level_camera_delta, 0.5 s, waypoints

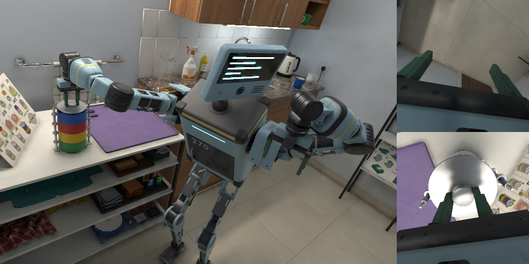R -472 670 1207, 0 100 0, -76 0 -64, 39. L 378 496 743, 0 100 0, 84 0 -54, 110. Base. Camera 921, 10 50 86, 98 -20 0

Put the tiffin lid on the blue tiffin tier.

R500512500500500500461 L500500500 B500500500
